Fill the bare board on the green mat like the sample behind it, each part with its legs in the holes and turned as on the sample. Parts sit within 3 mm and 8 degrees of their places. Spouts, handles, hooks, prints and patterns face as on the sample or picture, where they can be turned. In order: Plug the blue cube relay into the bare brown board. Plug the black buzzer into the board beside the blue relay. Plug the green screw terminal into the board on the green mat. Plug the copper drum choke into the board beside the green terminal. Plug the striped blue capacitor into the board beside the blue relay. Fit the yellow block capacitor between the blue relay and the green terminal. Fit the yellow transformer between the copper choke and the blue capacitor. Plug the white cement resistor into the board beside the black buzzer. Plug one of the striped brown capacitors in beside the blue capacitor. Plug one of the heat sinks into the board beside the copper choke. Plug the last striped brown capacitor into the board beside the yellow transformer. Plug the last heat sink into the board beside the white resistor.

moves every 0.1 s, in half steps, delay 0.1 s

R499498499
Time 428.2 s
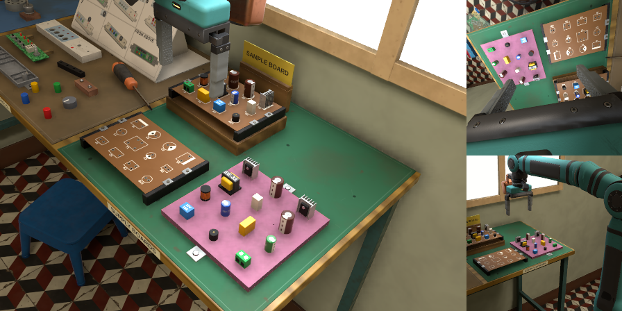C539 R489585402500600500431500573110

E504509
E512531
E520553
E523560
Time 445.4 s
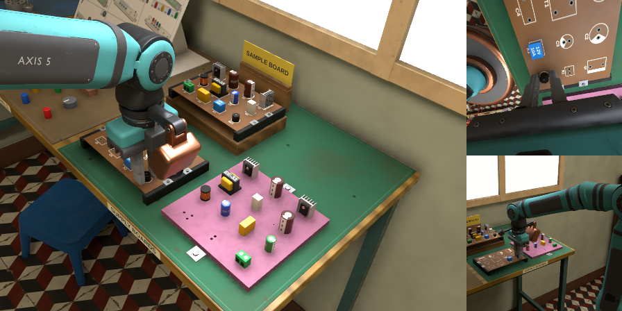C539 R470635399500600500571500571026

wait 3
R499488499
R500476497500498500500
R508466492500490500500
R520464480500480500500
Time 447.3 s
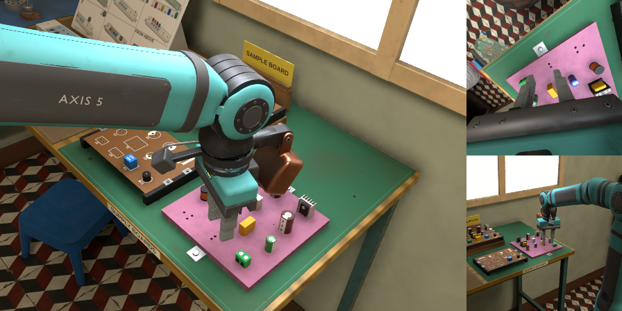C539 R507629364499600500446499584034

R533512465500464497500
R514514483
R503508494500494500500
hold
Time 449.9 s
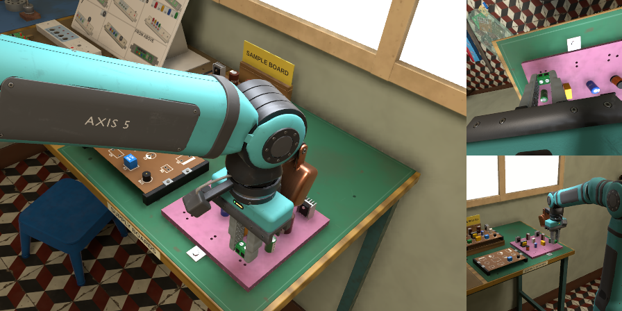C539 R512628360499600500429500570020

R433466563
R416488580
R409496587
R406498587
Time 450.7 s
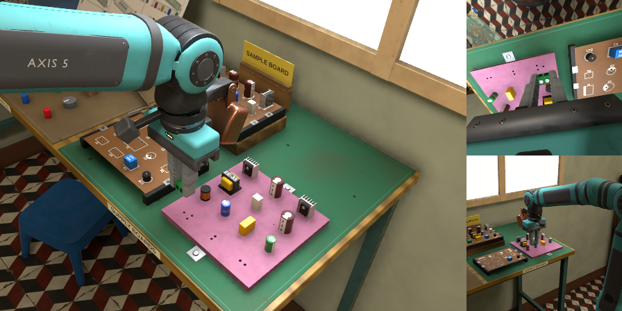C539 R484624387500600499429500570020

R406500590
R406498587
R406498587
R406498587
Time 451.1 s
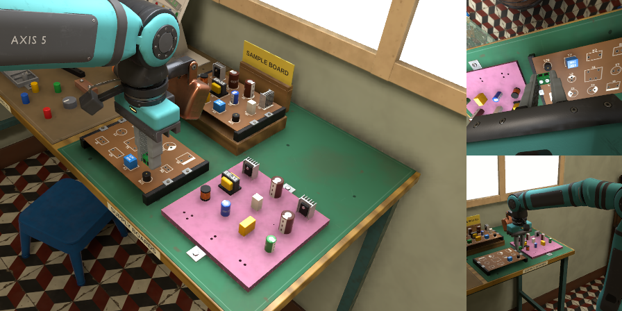C539 R468624402500600499429500570020

R406500590
R406502590
R409506587
R422520572
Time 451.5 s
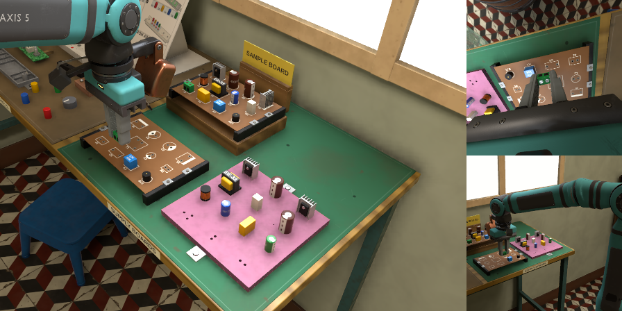C539 R453625417500600499429500570020

R440536556
R463538534
R483532517
R494518503
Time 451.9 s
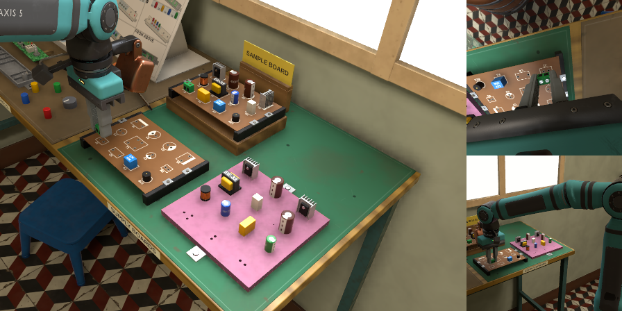C539 R445631425500600500429500571020

R499508499501500499500
hold
hold
hold
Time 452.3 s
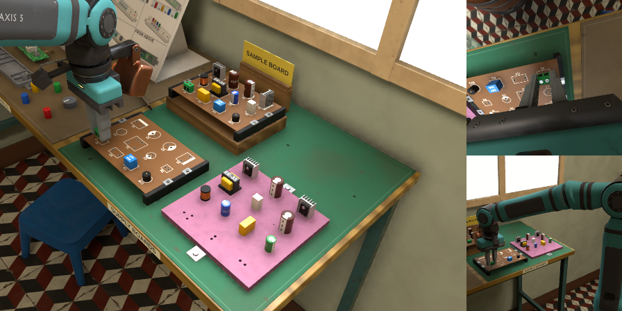C539 R445632425500600500429500570020

hold
hold
hold
R503498497
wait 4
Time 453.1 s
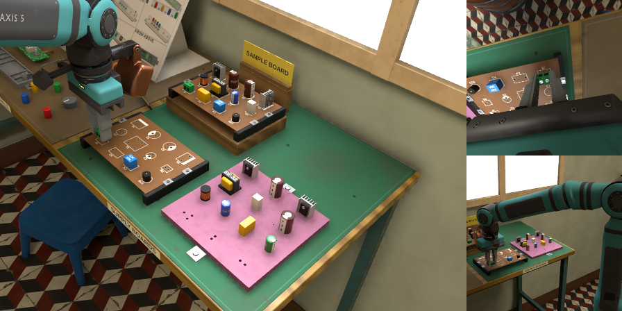C539 R445632425500600500429500571020

hold
R499500499
R500504497
R500506497
R500508497
R499510499
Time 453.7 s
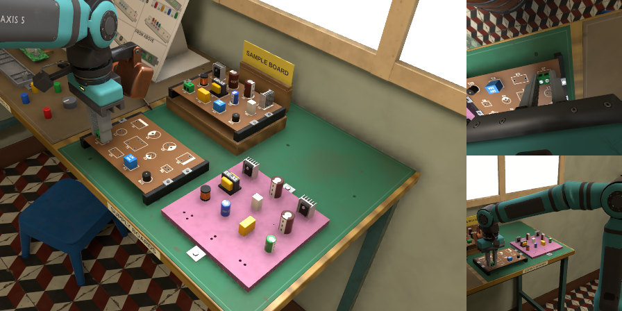C539 R445633425500600500429500570020

hold
R499512499
R499498499
hold
hold
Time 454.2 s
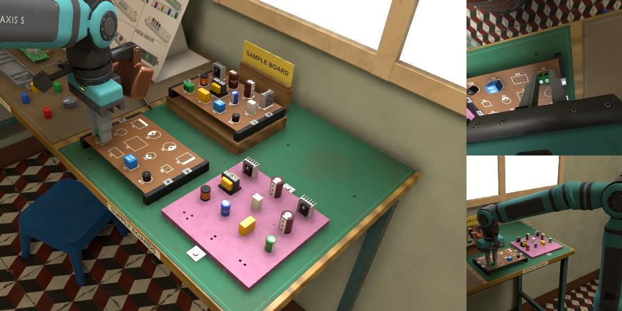C539 R445633425500600500429500571020

hold
R500496497
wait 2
R500498497
R499502499
R499506499
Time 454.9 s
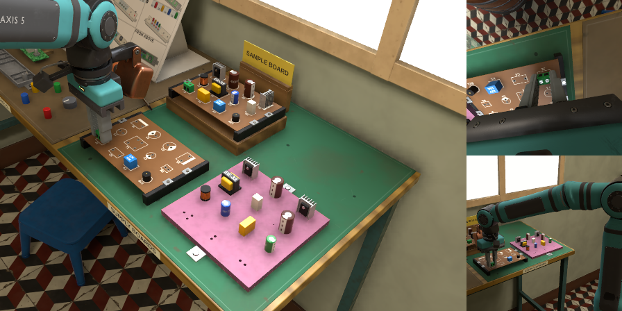C539 R445633425500600500429500570020

R500508497
hold
R500500497
hold
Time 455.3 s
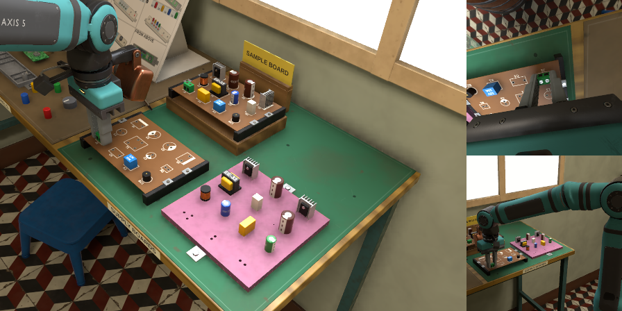C539 R445634425500600500429500570020

hold
R500498497500500500512
hold
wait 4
R499482499
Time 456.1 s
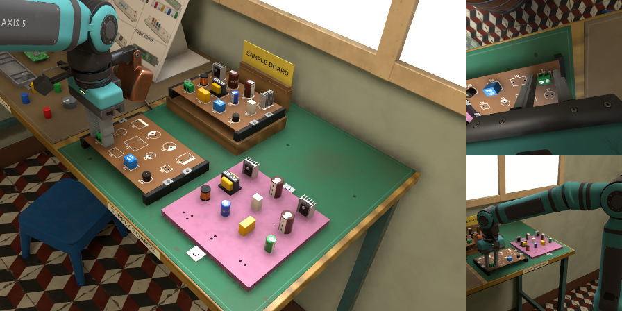C539 R445635425500600500429500571032

R500468497
R503456497
R507456493
R530470479
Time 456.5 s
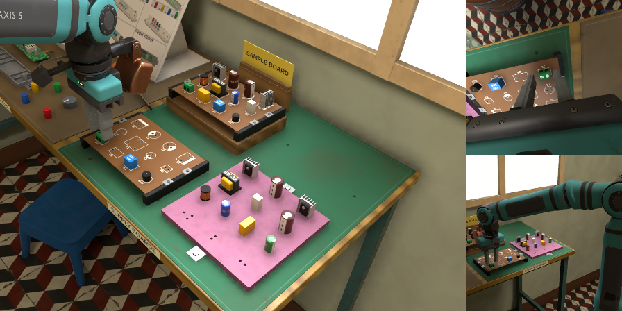C539 R445629425500600500429500571032

R557484463
R584494445
R602496432
R611496427
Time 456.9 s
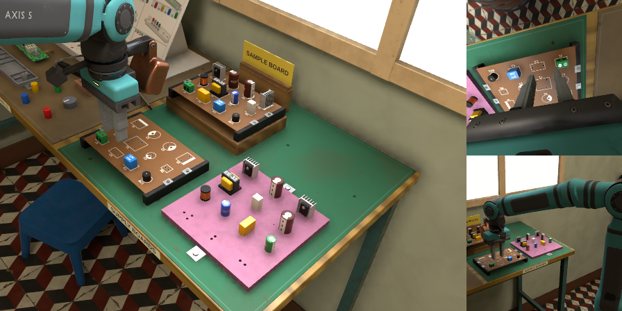C539 R457627417500600500429500570032

R615498425
R616498424
R616498424
R616498424
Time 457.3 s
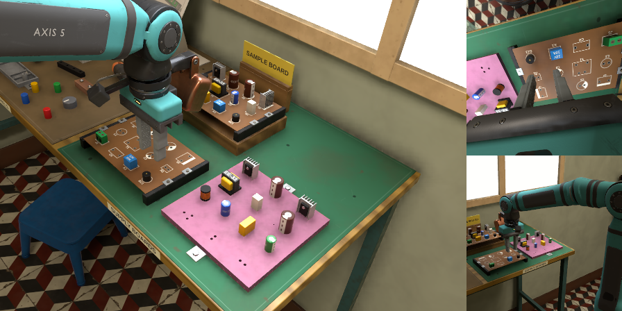C539 R477627405499600501429499571032

R612500425
R596506435
R575510451
R545514469
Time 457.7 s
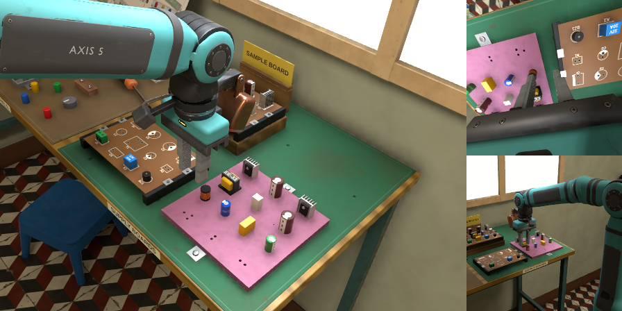C539 R494628394499600501429499571032

R521514484
R506510494
hold
hold
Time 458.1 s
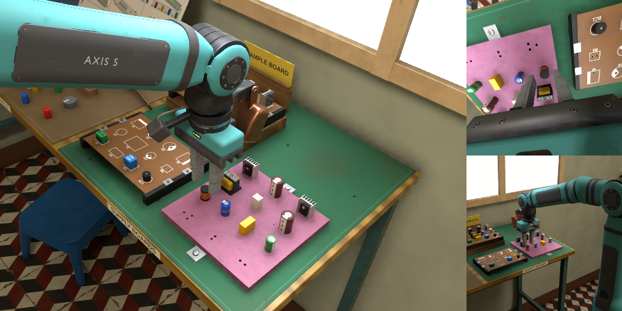C539 R497630392500600500429500571032

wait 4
R497498500
hold
hold
hold
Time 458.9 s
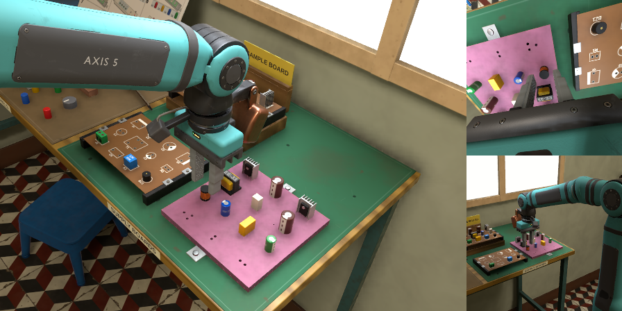C539 R497630392500600500429500570032

R499510499
R499520499
R499526499
R499524499
R499516499
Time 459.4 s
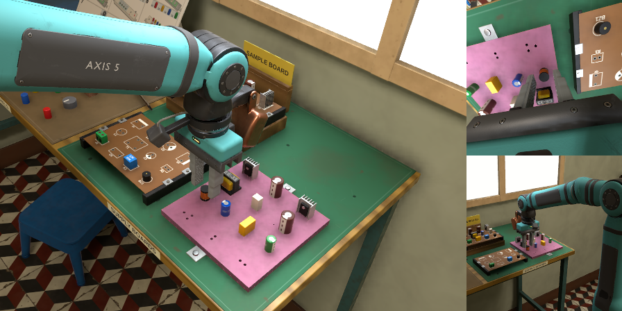C539 R497634392500600500429500570032

R499510499
hold
hold
hold
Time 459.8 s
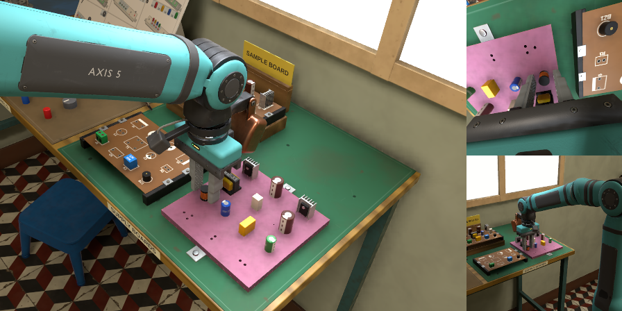C539 R497636392500600500429500570032

R500498500500500500468
hold
hold
hold
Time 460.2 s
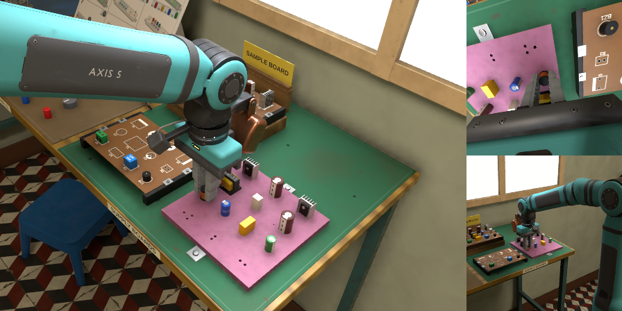C539 R497636392500600500429500570017

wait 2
R499480499
R499462499
R499448499
R499448499
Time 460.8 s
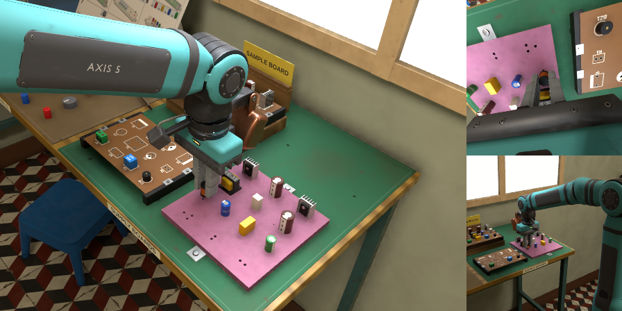C539 R497631392500600500429500570017

R499462499
hold
R499492499
hold
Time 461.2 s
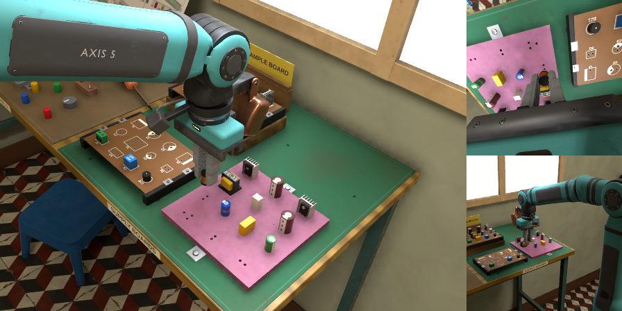C539 R497627392500600500429500570017

hold
R490498507500510500500
R479500518500522500500
R455502540500544500500
R433504558500566500500
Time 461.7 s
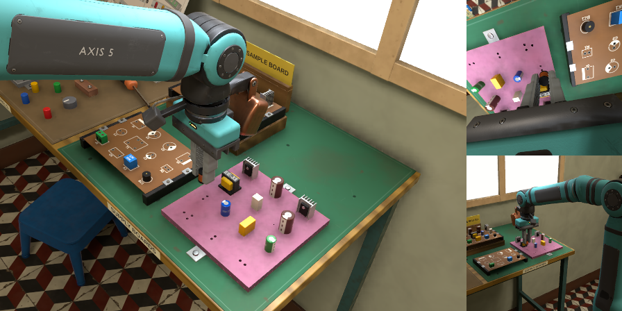C539 R494627395500600500438500578017

R417504572500582500500
R412504579500588500500
R409504581502590501500
R409504582502592501500
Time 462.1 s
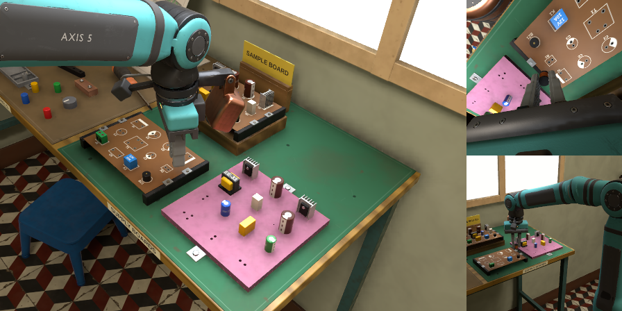C539 R480628408500600499482501598017

R408506581502592500500
R409506580502594500500
R409506581500592502500
R412504579500590502500
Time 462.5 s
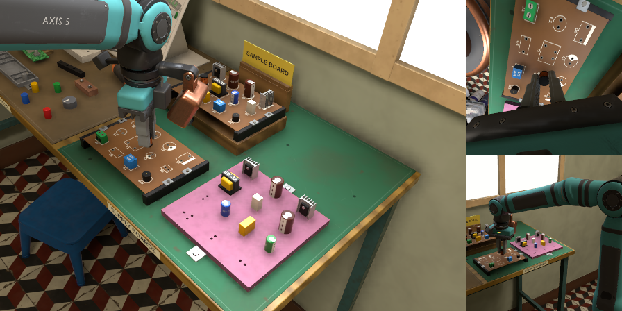C539 R464629422501600500536500593017

R426504568501576502500
R442504552501560502500
R465504530501536502500
R483502514501518502500
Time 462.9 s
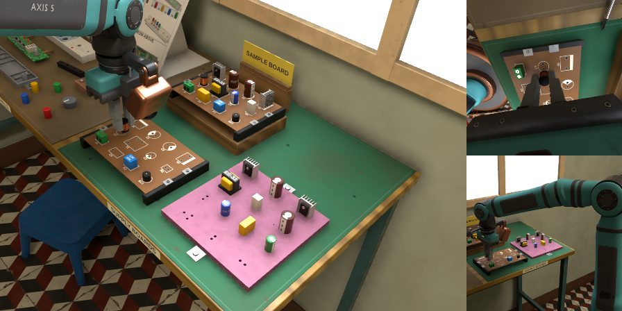C539 R453631432500600500569500573017

hold
hold
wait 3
R501496496
hold
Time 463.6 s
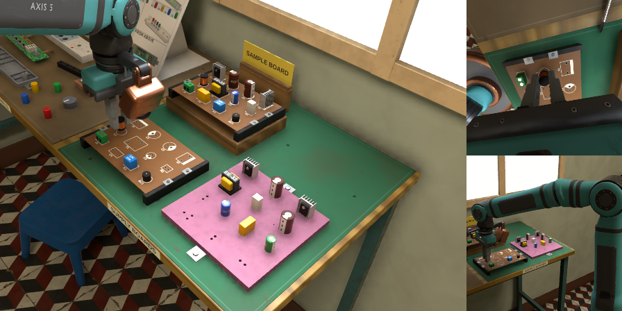C539 R453631433500600500570500571017

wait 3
R500498497
R500502497
R500504497
R499508499
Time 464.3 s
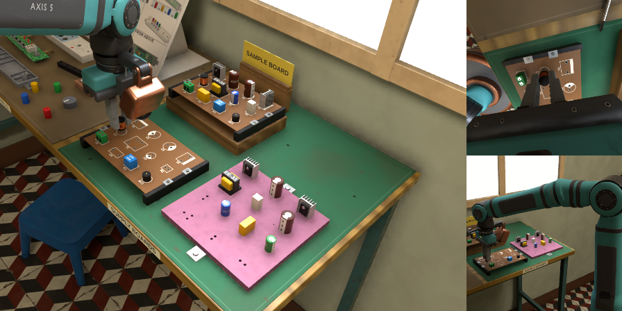C539 R453631433500600500570500571017

R499508499
R500510497
R500510497
hold
R500498497
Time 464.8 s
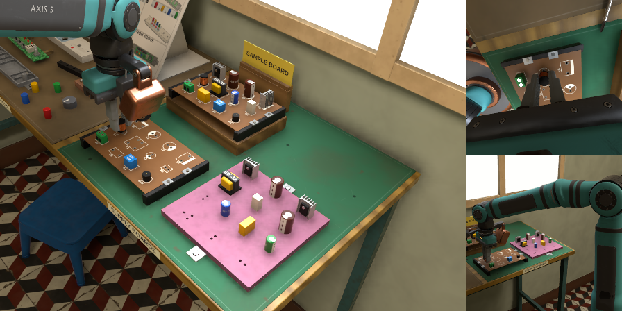C539 R453632433500600500570500571017

hold
hold
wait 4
R499494499
R499492499
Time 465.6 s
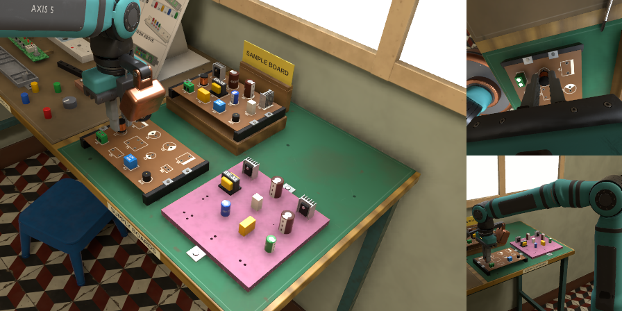C539 R453632433500600500570500571017

hold
R500498497
R501504499
R501508499
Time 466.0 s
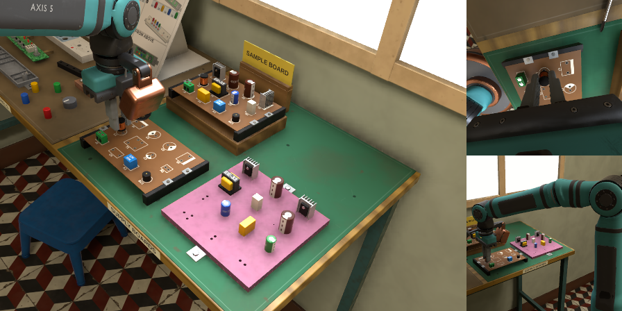C539 R453631433500600500570500571017

R499510499
R499510499
hold
R499498499
hold
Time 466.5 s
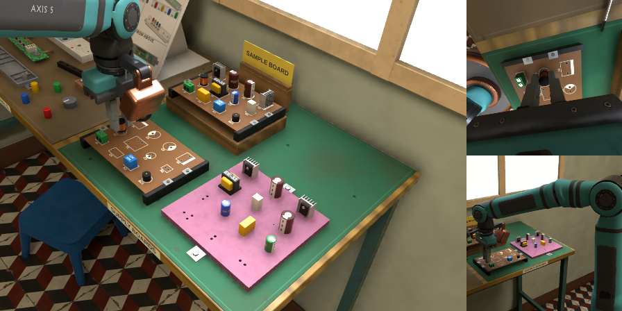C539 R453632433500600500570500571017

hold
hold
R500496497
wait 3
R500500497
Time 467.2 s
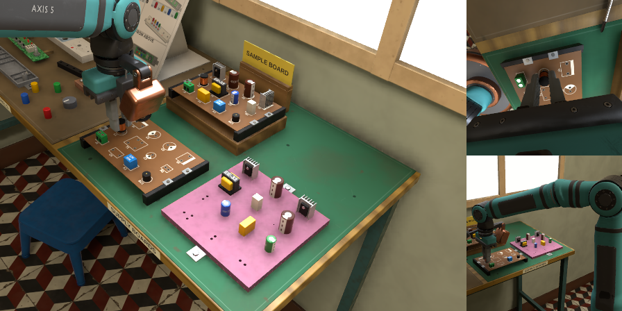C539 R453632433500600500570500571017

R500502497
R500506497
R500506497
hold
hold
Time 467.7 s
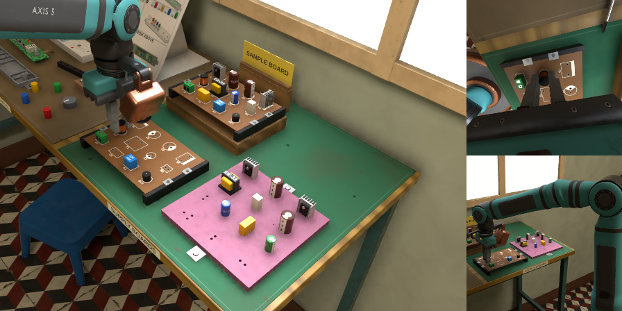C539 R453633433499600500570500571017

hold
R500498497500500500512
hold
hold
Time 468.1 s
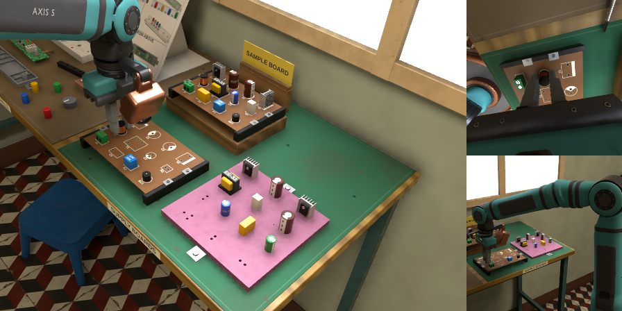C539 R453633433499600500570500571029

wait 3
R499486499
R500474497
R509464489
R521464479
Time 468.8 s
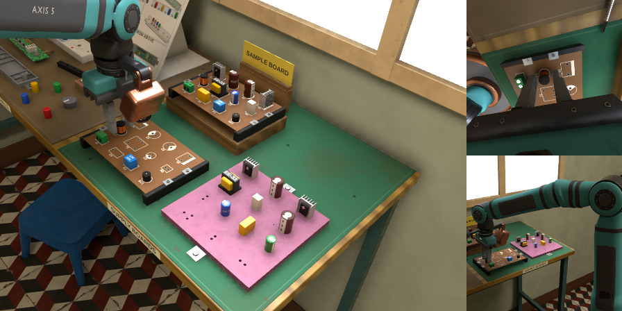C539 R453631433500600500570500571029

R545474458
R567486437
R584494420
R591496413
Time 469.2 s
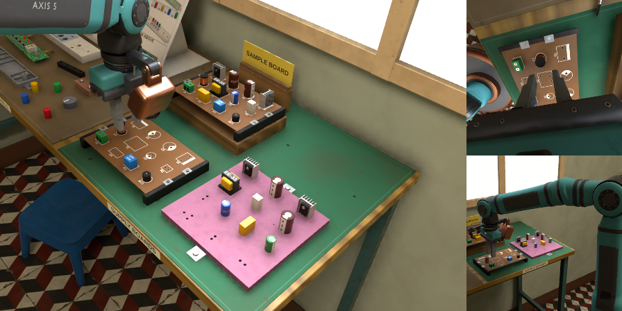C539 R461627426499600500570500571029

R592498411
R592498411
R592498411
R591498410
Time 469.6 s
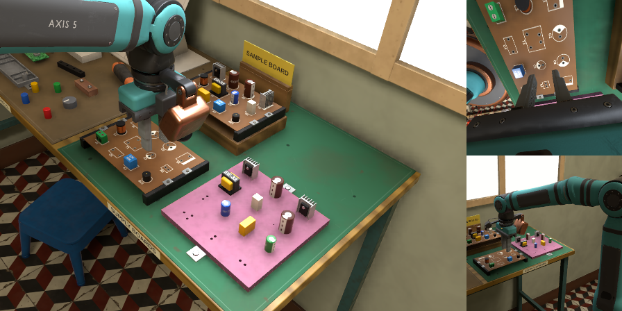C539 R476627411499600500570500571029

R591498410
R592498411
R592498411
R590500414
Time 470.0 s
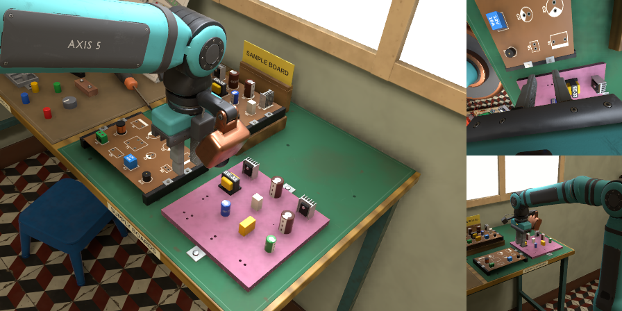C539 R492627396499600501570500571029

R577502427
R560506444
R536508465
R516510482
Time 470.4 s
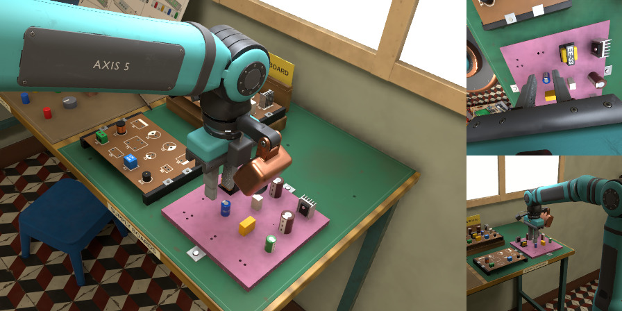C539 R505628385499600501570500571029

R504506493
hold
hold
hold
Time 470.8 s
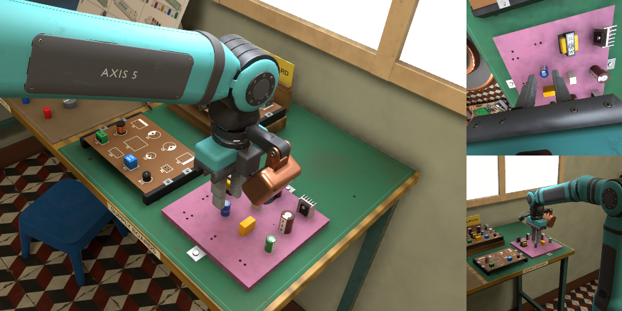C539 R506629383499600500570500571029

hold
hold
R497498500
R496498501
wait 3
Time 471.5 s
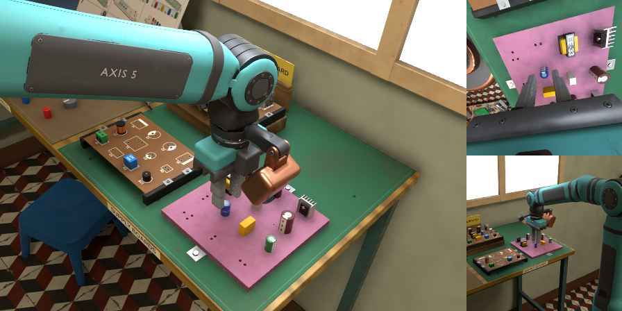C539 R506629383499600500570500571029

R499510499
R497520500
R497526500
R497524500
R499518499
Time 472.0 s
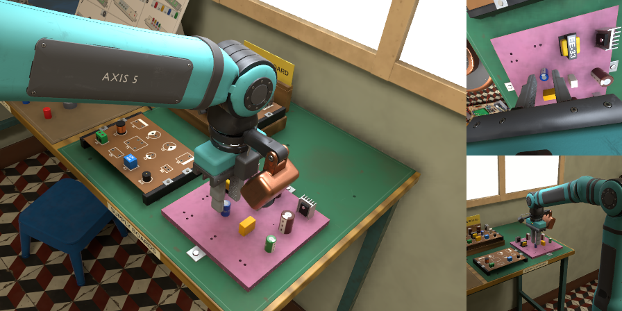C539 R506633384499600500570500571029

R499510499
R499504499
hold
R499498499500500500471
